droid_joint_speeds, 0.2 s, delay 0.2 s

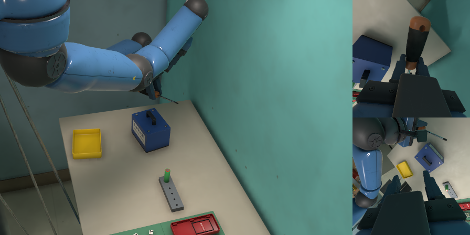R joints -39 52 56 26 -111 -13, 490 236 335, -32 27 -91, 80 -43 -41, 55. L joints 23 9 88 12 -87 98, 516 353 110, 25 -12 -96, 84 52 15, 27. Torso joints 808. Base. Camera 67 -898 1076, 31 71 -63, 94 -34 9

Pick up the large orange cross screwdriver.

[-0.11, 0.19, -0.23, 0.17, 0.09, 0.12, 0.41, 0.18, -0.26, 0.49, 0.31, -0.03, -1.51, 0.98, 0.000, 0.000, 0.000, 0.00]
